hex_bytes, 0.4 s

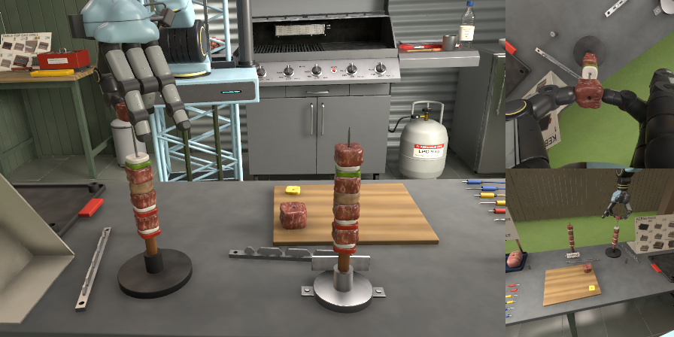R -202 167 656, 0 100 0, 67 0 -74, 33, tips 0 -30 158, 30 103 174, 0 26 160, -30 95 176. Base. Camera 1278, -2 38 92, 100 5 0

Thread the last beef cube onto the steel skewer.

7F9803983800800800E1F800800800800800800800800800800800800800800800
